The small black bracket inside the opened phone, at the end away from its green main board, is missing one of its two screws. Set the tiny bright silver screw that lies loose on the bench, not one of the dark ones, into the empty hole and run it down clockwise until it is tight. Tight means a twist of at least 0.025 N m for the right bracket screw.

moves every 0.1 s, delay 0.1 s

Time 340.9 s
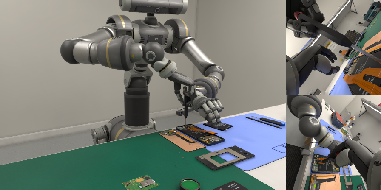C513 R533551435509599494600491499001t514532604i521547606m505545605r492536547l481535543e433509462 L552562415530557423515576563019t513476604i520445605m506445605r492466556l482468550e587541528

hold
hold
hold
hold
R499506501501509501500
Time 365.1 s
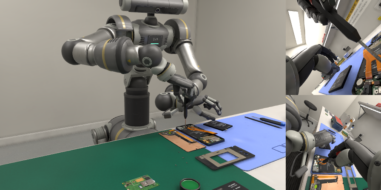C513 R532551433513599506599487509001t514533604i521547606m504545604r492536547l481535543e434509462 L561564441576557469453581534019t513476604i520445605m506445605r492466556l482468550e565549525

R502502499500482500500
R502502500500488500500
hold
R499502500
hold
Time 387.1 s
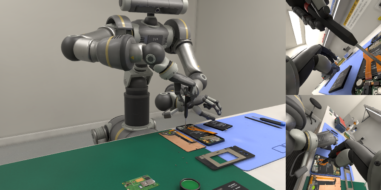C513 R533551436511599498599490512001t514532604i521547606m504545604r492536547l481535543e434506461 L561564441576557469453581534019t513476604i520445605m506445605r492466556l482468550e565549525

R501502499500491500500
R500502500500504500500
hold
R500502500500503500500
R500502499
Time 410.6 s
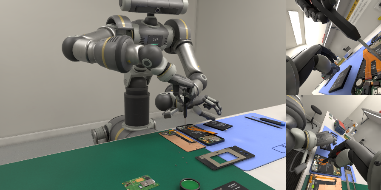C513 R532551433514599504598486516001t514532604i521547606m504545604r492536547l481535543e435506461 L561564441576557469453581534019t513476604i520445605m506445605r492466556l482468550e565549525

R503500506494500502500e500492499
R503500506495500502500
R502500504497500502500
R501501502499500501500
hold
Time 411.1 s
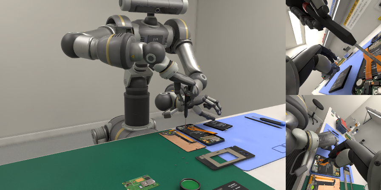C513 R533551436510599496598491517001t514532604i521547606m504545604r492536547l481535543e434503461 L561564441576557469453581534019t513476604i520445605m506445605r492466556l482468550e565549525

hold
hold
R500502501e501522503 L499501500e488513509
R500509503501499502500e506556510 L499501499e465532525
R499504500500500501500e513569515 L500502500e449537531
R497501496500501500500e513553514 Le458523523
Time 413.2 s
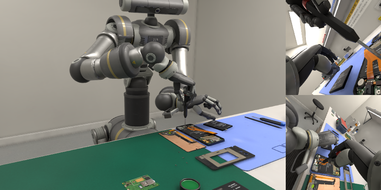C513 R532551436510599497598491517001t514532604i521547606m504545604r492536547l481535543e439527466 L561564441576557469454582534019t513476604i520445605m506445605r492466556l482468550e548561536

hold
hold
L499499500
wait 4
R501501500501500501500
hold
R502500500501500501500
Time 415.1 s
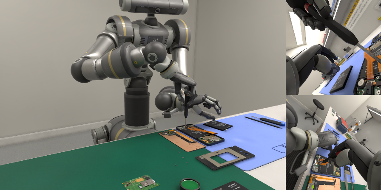C513 R533551436509600498598492517001t514532604i521547606m504545604r492536547l481535543e440527466 L561563441576557469454582534019t513476604i520445605m506445605r492466556l482468550e548561536

R499500500500498500500
R500501499500492500500
R500501500500498500500
R500501500500506500500
R499501500500503500500
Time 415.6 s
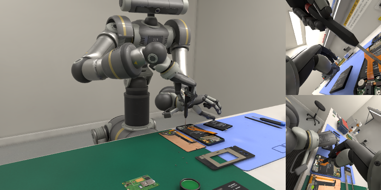C513 R533551436509600498598492518001t514532604i521547606m504545604r492536547l481535543e440527466 L561564441576557469453582534019t513476604i520445605m506445605r492466556l482468550e548561536

R500501500500495500500
R501502500500496500500t500511496m501496498
R500502500500501500500
L500500500
hold
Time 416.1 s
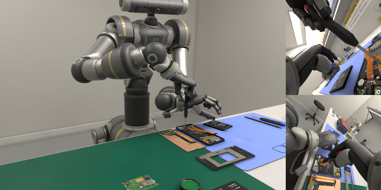C513 R533551436509600498598491518001t514532604i521547606m505545604r492536547l481535543e440527466 L561563441576557469453582534019t513476604i520445605m506445605r492466556l482468550e548561536

hold
hold
hold
R500502500500506500500
R500502500500509500500
R500502500500497500500
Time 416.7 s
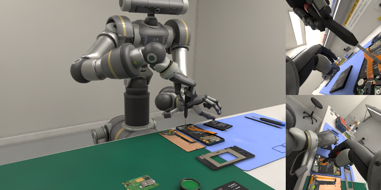C513 R533552436509600497599491512001t514532604i521548606m506545604r492536547l481535543e439527466 L561564441576557469453582534019t513476604i520445605m506445605r492466556l482468550e548561536

R500502499501485501500
R500502499501496500500
R500501500500512500500
R499501501500503500500
R500502500500488500500
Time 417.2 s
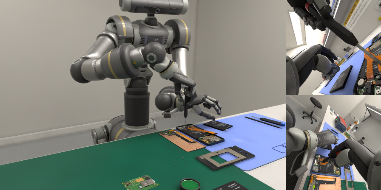C513 R533551436509600498599491512001t515532604i521548606m506545604r492536547l481535543e439527466 L561563441576557469454582534019t513476604i520445605m506445605r492466556l482468550e548561536

R501502500500497500500
R500501501500513500500e490497502 L500500500
R499501501500509500500
R500501499500497500500
R501501499500494500500
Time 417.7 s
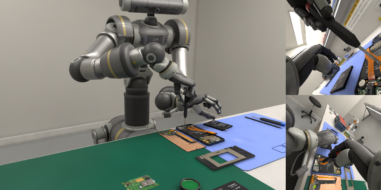C513 R533552436509600498599491512001t515532604i521548606m506545604r492536547l481535543e438526466 L561563441576557469454582534019t513476604i520445605m506445605r492466556l482468550e548561536

R500501500
R500501501500499500500
hold
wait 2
R500500499
R500499499
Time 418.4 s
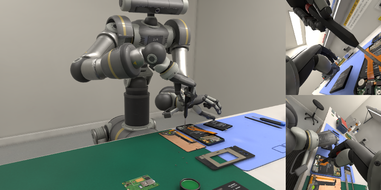C513 R533552436509600498598491517001t515532604i521548606m506545604r492536547l481535543e440526466 L561564441576557469454582534019t513476604i520445605m506445605r492466556l482468550e548561536

R500498499
hold
hold
hold
hold
hold
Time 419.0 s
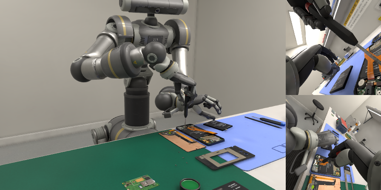C513 R533551435509600498598491517002t515532604i521548606m506545605r492536547l481535543e440526465 L561563441576557469454582534019t513476604i520445605m506445605r492466556l482468550e548561536

hold
R500501500499499500500
R499501500499498499500
R499500500498497499500
R499500500498497499500
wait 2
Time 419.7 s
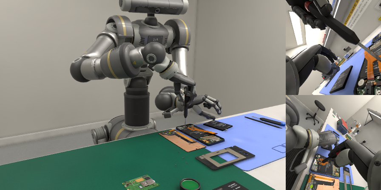C513 R533551435511599496597490521002t515532604i521548606m506545605r492536547l481535543e439526466 L561563441576557469454582534019t513476604i520445605m506445605r492466556l482468550e548561536

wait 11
R500500501
hold
hold
hold
hold
R501499500
hold
hold
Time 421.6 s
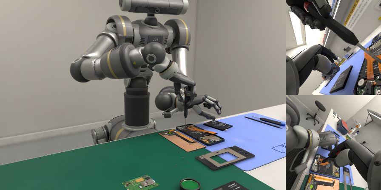C513 R533551435511599496597490521002t515532604i521548606m506545605r492536547l481535543e439527466 L561564441576557469454582534019t513476604i520445605m506445605r492466556l482468550e548561536

hold
hold
R500500499
R500501499
hold
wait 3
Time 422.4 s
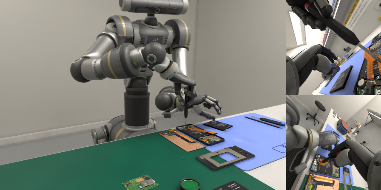C513 R533551435511599496597490521002t515532604i521548606m506545605r492536547l481535543e439527466 L561564441576557469453582534019t513476604i520445605m506445605r492466556l482468550e548561536

hold
hold
Rt498511496i497493498
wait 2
R499500501t498509497m499497499
Rt498507497i498493497m500498499
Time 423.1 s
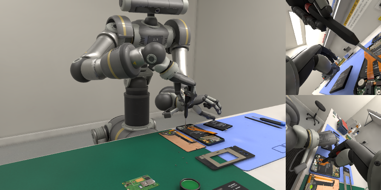C513 R533551435511599496597490521002t515533604i521549607m506545605r492536547l481535543e439527466 L561564441576557469453582534019t513476604i520445605m506445605r492466556l482468550e548561536

Ri498493498m500498499
hold
hold
R501499500
hold
R500499500
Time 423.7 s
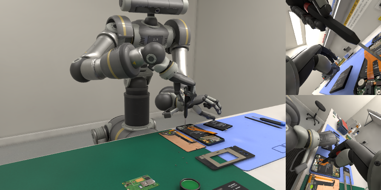C513 R533551436511599496597490521002t514533604i521549607m505545605r492536547l481535543e439527466 L561564441576557469454582534019t513476604i520445605m506445605r492466556l482468550e548561536

hold
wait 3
R500500500501499499500
R500500499502498498500
R500500499502497498500t497507498i498492497r500499501
R500500499502497499500
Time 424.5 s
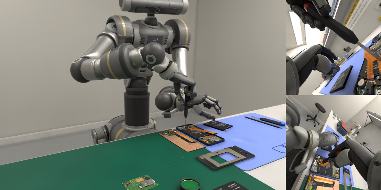C513 R533551435513599498597488523002t514533604i521549607m505545605r492536547l481535543e439527466 L561564441576557469453582534019t513476604i520445605m506445605r492466556l482468550e548561536

hold
Ri499494498
hold
hold
Rt501507498i498494498
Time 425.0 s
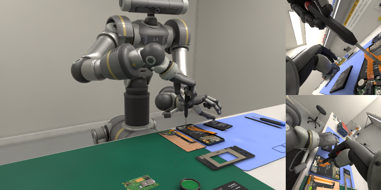C513 R533551435513599500596487525002t513532604i522547606m505546605r492535548l481535543e440527466 L561564441576557469454582534019t513476604i520445605m506445605r492466556l482468550e548561536

hold
hold
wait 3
Rm500496498r500501499
Rt500508497
Ri497493497
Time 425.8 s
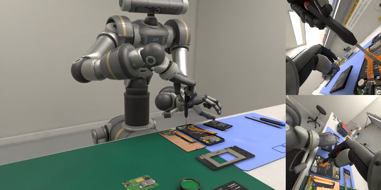C513 R533551435513599500596487525002t514532604i522547606m505546605r492536548l481535543e440527466 L561564441576557469453582534019t513476604i520445605m506445605r492466556l482468550e548561536

hold
hold
hold
Rt500509497
Rm500496498
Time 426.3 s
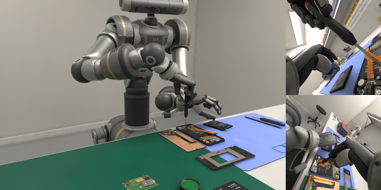C513 R533551435513599500596487525002t514532604i521548606m505546605r492536547l481535543e440527466 L561564441576557469453582534019t513476604i520445605m506445605r492466556l482468550e548561536

hold
hold
Rm500495498
Rt500510497
hold
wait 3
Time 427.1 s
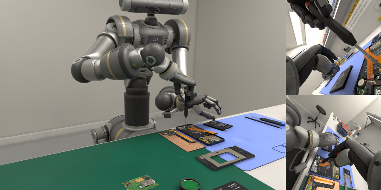C513 R533551435513599500596487525002t514532604i521548606m505546605r492536547l481535543e440527466 L561564441576557469453582534019t513476604i520445605m506445605r492466556l482468550e548561536

hold
hold
hold
hold
hold
hold
hold
hold
Rt499510496
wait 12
Rt498509496i498493498
hold
hold
